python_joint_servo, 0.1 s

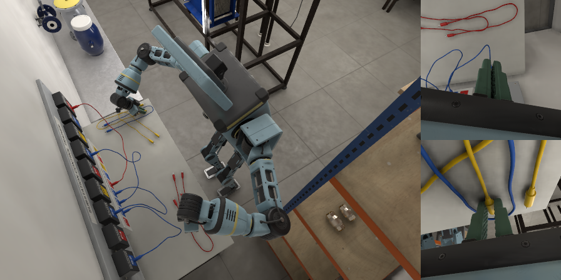R joints 81 65 -88 89 91 -92 -153, 353 -438 795, -50 3 -87, -5 -100 0, 12. L joints 114 69 -66 109 99 -112 18, 428 382 1138, 6 -3 -100, 42 91 0, 3. Torso joints 454. Base. Camera 452 580 2128, -24 -41 -88, -86 51 -1
right.servo_j([1.420, 1.130, -1.531, 1.546, 1.597, -1.607, -2.679])
right.gripper.move(0.012)
left.servo_j([1.992, 1.200, -1.154, 1.897, 1.737, -1.946, 0.306])
left.gripper.move(0.003)
torso.move(0.454)
base.move(0.000, 0.000, 0.000)

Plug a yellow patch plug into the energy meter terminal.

right.servo_j([1.424, 1.134, -1.529, 1.553, 1.597, -1.612, -2.675])
right.gripper.move(0.000)
left.servo_j([1.992, 1.199, -1.154, 1.897, 1.737, -1.947, 0.306])
left.gripper.move(0.007)
